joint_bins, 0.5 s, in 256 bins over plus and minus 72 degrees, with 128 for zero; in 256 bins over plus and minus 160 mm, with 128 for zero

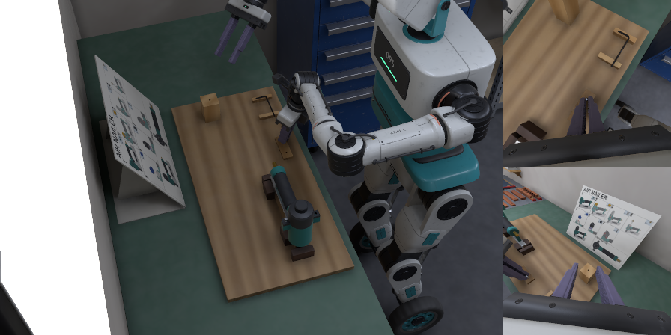R joints 94 89 -87 116 -81 47 -9, 511 -320 222, 63 42 -66, 57 -82 1, 44. L joints 86 4 -97 98 74 -73 -133, 397 -109 48, 16 -20 -97, -77 -64 0, 7. Torso joints 392. Base. Camera 817 1167 1487, -16 -63 -76, -96 27 -3

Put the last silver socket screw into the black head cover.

127 122 129 130 128 147 113 47 139 148 138 149 138 116 144 0 128 128 128 128
